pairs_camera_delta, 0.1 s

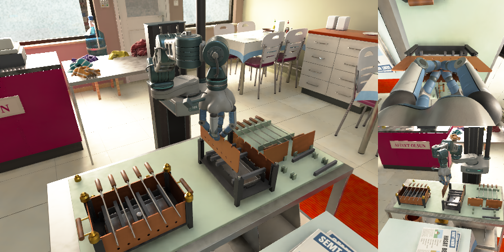R 92 26 791, 7 87 50, 33 -49 81, 3, tips 0 -11 157, 11 0 156, 0 12 156, -11 0 157. Base. Camera 623, -3 -87 -49

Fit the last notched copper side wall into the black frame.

position x=+1 y=+10 z=+6 rotation rx=-1.1 ry=-0.3 rz=+0.7 grip=-3 thumb thumb_x=+0 thumb_y=+16 thumb_z=-10 index index_x=-24 index_y=-2 index_z=-17 middle middle_x=+0 middle_y=-23 middle_z=-15 ring ring_x=+24 ring_y=-2 ring_z=-16 | base forward=+0 left=+0 turn_left=+0.0
